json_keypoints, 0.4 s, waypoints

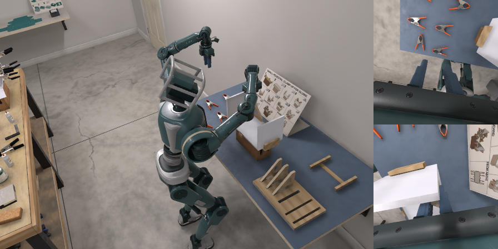R 507 108 1048, -1 0 -100, 99 13 -1, 13. L 330 360 1222, -1 0 -100, 11 -99 0, 34. Base. Camera -229 -1200 2163, 17 74 -65, 94 -32 -12
{"right": {"points": [507.6, 107.8, 1167.7, 490.8, 105.8, 1047.8, 523.1, 110.0, 1047.7]}, "left": {"points": [330.8, 360.2, 1341.7, 332.8, 332.9, 1221.7, 326.6, 387.0, 1221.7]}, "base": [0.0, 0.0, 0.000]}

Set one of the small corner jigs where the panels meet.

{"right": {"points": [506.3, 109.0, 1166.1, 481.9, 106.3, 1046.1, 531.0, 112.7, 1046.2]}, "left": {"points": [330.8, 360.4, 1341.6, 332.8, 333.2, 1221.6, 326.5, 387.2, 1221.6]}, "base": [-0.1, -0.1, 0.000]}
